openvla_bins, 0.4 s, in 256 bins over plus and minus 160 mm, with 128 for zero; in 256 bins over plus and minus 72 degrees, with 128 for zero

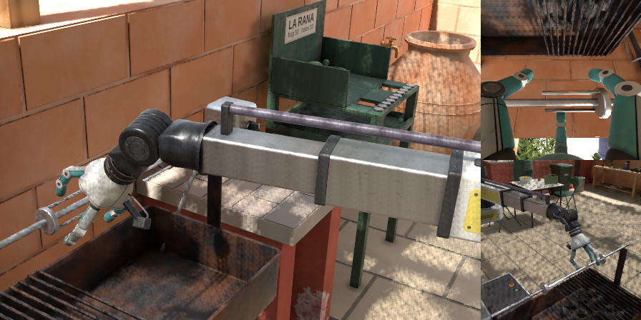R -286 99 1106, -58 54 61, -77 -11 -63, 96, tips 0 -56 146, 49 28 146, -48 28 147. Camera 1580, 4 -91 -41

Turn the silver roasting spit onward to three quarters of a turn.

131 136 130 125 130 123 172 128 128 128 128 128 128 128 128 128
